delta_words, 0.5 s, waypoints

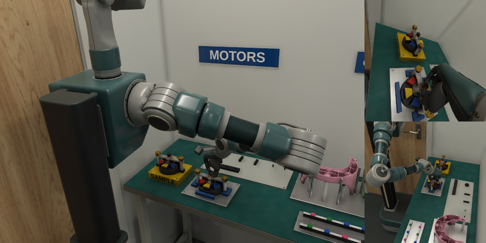R 69 670 987, -3 100 -1, -33 0 94, 4, tips 18 33 106, 18 59 108, 7 45 63, -10 42 56, -22 42 51. Base. Camera 737, -3 41 91, 100 7 0

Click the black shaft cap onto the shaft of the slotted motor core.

R down 2 close 2t500501500i500499500m500500501r500500500l500500500 B500500500
